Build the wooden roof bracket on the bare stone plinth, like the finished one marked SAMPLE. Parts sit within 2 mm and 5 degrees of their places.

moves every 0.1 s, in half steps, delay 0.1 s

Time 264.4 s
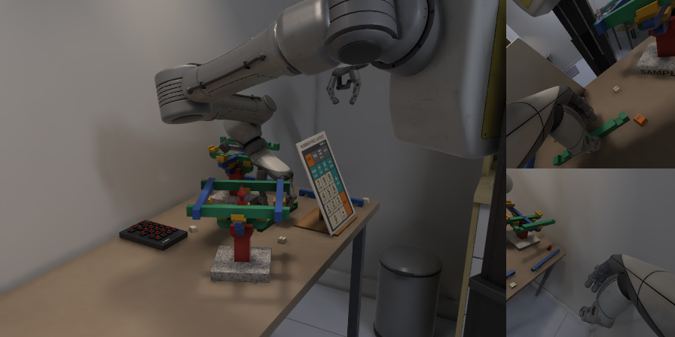C517 R573566642500600500409500542036t514525634i526577635m507577635r489543571e664534579 L514620543500600500415500552030t515472635i525427636m507426636r489457571e468539483

hold
L500510497500502500500t501495500i500504500m500505500
L500522497t501493500i500505500m500506500
L500524497i500505500m500506500
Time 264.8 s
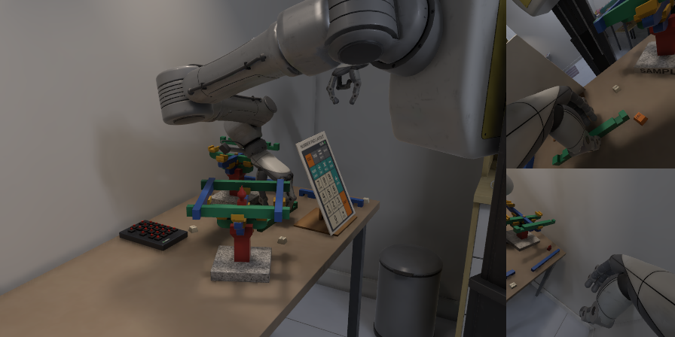C517 R573566642500600500409500542036t514525634i526577635m507577635r489543571e664534579 L514622543500600499415501553025t515470635i525429636m507429636r489457571e468539484

L500518497t501495500i500506500m500506500
Lt501495500i500505500m500506500
Lt501495500i500506500m500506499
L499498496503500500500t500497500i500506500m500502499
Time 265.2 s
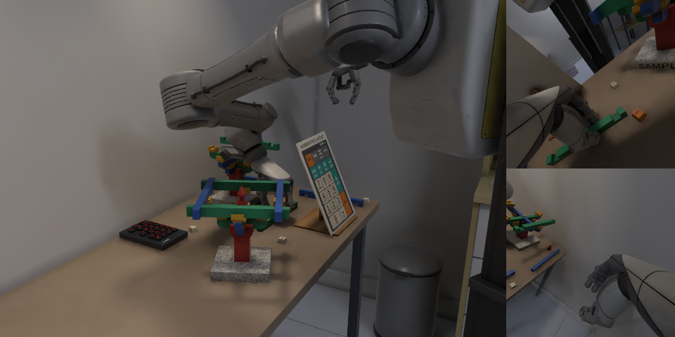C517 R573566642500600500409500542036t514525634i526577635m507577635r489543571e664534579 L514625543500600499415501553012t516464635i525435636m507436636r489457571e470542484

Lt500497499i500502499m500503499
Lt501492497i499503498m499505498r500500499
Lt502486495i499505497m499507497r500500497
R499496493500498500500t500501500i500498500m500498500 L500494497t502483495i499507498m499508497
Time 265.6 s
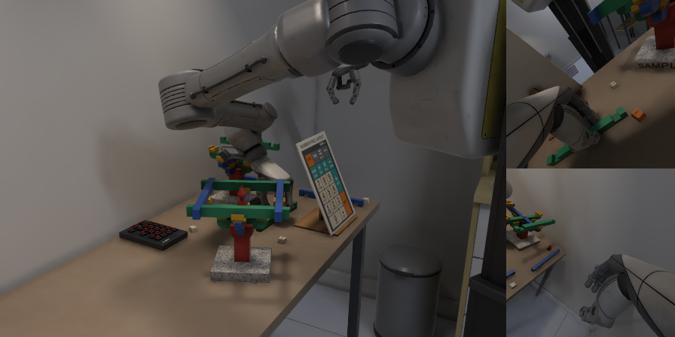C517 R573566642500600500409500542036t514525634i526577635m507577635r489543571e664534579 L514625543500600500415500553010t516463634i526437635m507437636r489457570e469542483

R494492477500490500500t500500501i500499500m500499500 L499468498t501484495i499507498r500500497
R488490458500480500500t500505499i499497499m500497499r500500499 L499438498t501485496r500500497
R485508445500472500500t500501500i500499500m500498500r500501500 L496412501t501485495m500508496r500500497e480452504
R485530437500466500500t500501500m500499500 L493398501t501485495r500500497e478440505
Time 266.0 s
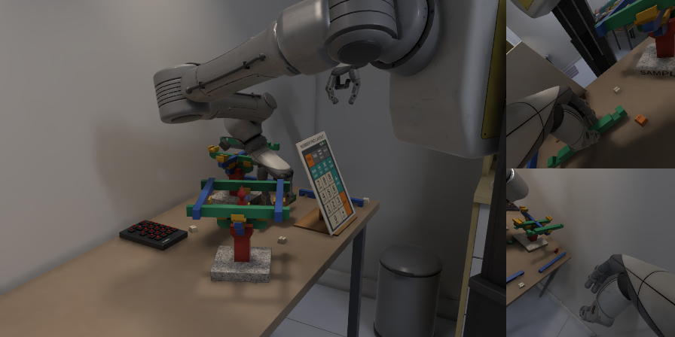C517 R571566635500600500404500529031t515528634i525574635m507574635r489543571e665535579 L513614544500600501415499553009t516462634i526437636m507437636r489457566e465535483

R484544440500464500500t500505499i500498500m500498499r500500499 L493394501t501485495r500499497
R484544446500464500500t500500501i500499500m500499500r500499500 L494396502t501485495r500499497
R486544449498464501500t500502500m500499500 L496408501499492498500t501485495r500499497
R486542449498464501500t500505499i499497500m500497500r500500499 L496424501499480498500t501486495
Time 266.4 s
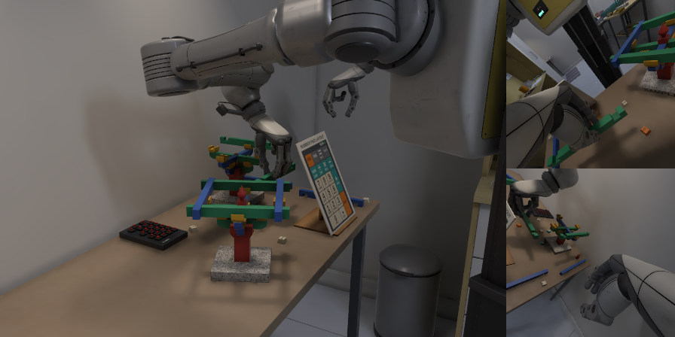C517 R568575624500600500400500506028t515529634i526573635m507573635r489543571e666538577 L512594544500600501415499552009t516462634i526437636m507437636r489456563e462526482

R486542449500464500500t500499500i500500501m500501500r500500501 L493444501499472498500t501485495r500499498
R486540449500464500500 L491456502500466500500t501485495e482474478
R488540451499464498500i500501500r500500501 L488466505500464500500t501485495r500498499e482478476
R487538453499464498500 L487470506500464500500t501485495e485480479
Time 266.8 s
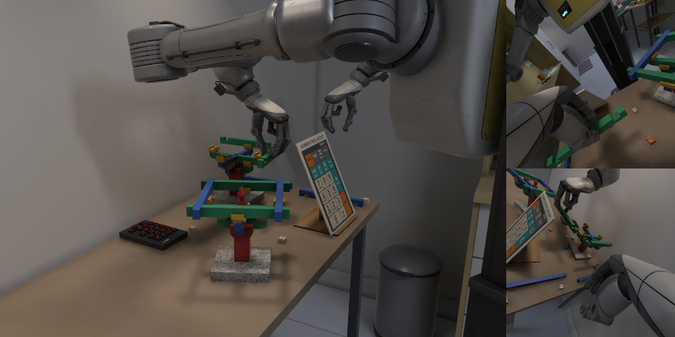C517 R565585613500600500403500476029t515528634i526573636m507574635r489543572e663543576 L510582545500600501404500529009t516462634i526437636m507437636r489455561e456517476

R487540453500464500500 L485474507502464499500t501485495
R487538453500466500500 L484476508502464499500t501485495
R486540452500466500500 L484482508501464502500t501485495
R489540452500464500500 L482486510501464502500t501485495
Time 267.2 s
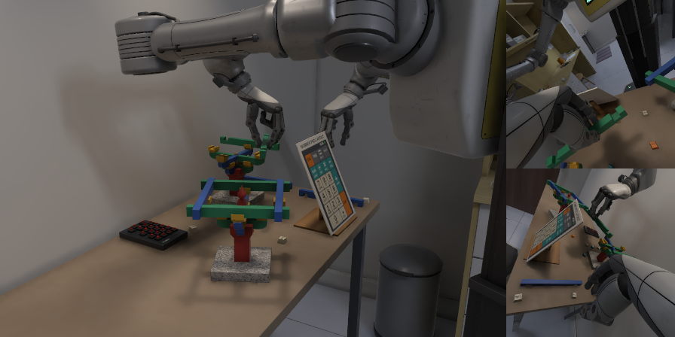C517 R563593604500600500411500454030t515528634i525573635m507574635r489543571e660546575 L507578547500600501400500506009t516462634i526437636m507437636r489454560e454515471

R489542452500464500500 L480488511502464499500t501485495
R488542451500464500500 L480490511502464499500t501485495
R486546449500464500500 L480494511501464502500t501485495
R488550451499464498500 L477496513501464502500t501485495
